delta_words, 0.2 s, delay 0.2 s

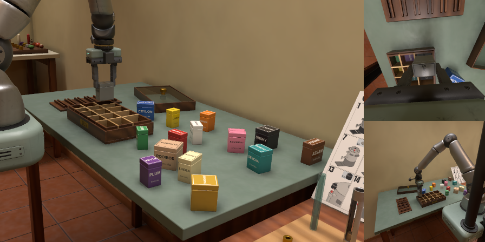R -255 292 1297, 0 100 0, 80 0 61, 53. Base. Camera 411, 1 31 95, 100 -4 0

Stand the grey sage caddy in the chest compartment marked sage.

R left 1 down 35 tipaway 0 close 10 B500500500
